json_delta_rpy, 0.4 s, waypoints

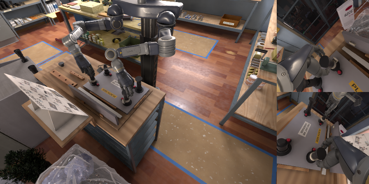R 524 -173 995, -1 0 -100, 34 94 0, 54, tips 15 12 125, 24 81 125, 7 81 125, -10 40 66, -21 39 60. L 567 159 994, 0 0 -100, -38 -93 0, 54, tips 15 -12 124, 24 -81 126, 6 -81 125, -10 -41 66, -21 -39 59. Base. Camera 1001 509 1605, -57 -34 -75, -48 88 -4

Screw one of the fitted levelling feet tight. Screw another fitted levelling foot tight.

{"right": {"position": {"x": -0.9, "y": 0.5, "z": -0.3}, "rotation": {"roll": 0.2, "pitch": -0.3, "yaw": 40.2}, "grip": 0.50, "thumb": {"thumb_x": 0.0, "thumb_y": 3.5, "thumb_z": 0.0}, "index": {"index_x": 0.0, "index_y": -4.0, "index_z": 0.0}, "middle": {"middle_x": 0.0, "middle_y": -4.0, "middle_z": 0.0}, "ring": {"ring_x": 0.0, "ring_y": 0.0, "ring_z": -0.1}, "little": {"little_x": 0.6, "little_y": 0.1, "little_z": -0.6}}, "left": {"position": {"x": -0.3, "y": -1.5, "z": 1.3}, "rotation": {"roll": -0.1, "pitch": -0.3, "yaw": 42.7}, "grip": 0.50, "thumb": {"thumb_x": 0.0, "thumb_y": -4.0, "thumb_z": 0.0}, "index": {"index_x": 0.0, "index_y": 4.0, "index_z": -1.0}, "middle": {"middle_x": 0.0, "middle_y": 3.5, "middle_z": 0.0}, "ring": {"ring_x": 0.0, "ring_y": 0.0, "ring_z": 0.1}, "little": {"little_x": 0.2, "little_y": -0.1, "little_z": -0.6}}, "base": {"forward": 0.1, "left": 0.0, "turn_left": 0.0}}
